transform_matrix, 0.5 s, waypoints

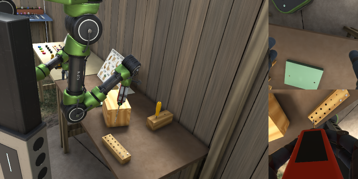R 309 -320 1155, -13 9 -99, -92 -39 9, 35, tips 0 -26 144, 12 26 146, -12 26 146. L 485 177 1045, -10 -9 -99, 53 84 -13, 125, tips 0 72 146, 12 -70 147, -12 -70 147. Base. Camera -647 -692 1781, 84 27 -48, 36 -93 11
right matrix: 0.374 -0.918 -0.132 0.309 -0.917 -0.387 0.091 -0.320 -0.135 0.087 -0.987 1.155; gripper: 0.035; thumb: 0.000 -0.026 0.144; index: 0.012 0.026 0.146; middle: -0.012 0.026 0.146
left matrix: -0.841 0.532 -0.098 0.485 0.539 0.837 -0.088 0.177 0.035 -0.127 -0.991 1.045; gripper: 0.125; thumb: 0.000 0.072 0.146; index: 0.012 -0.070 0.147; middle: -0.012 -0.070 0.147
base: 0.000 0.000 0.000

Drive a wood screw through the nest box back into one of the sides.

right matrix: 0.636 -0.772 0.001 0.466 -0.772 -0.636 -0.012 -0.161 0.010 0.007 -1.000 1.196; gripper: 0.020; thumb: 0.000 0.014 0.123; index: 0.012 -0.009 0.131; middle: -0.012 -0.008 0.131
left matrix: -0.841 0.532 -0.097 0.485 0.539 0.838 -0.087 0.178 0.035 -0.126 -0.991 1.044
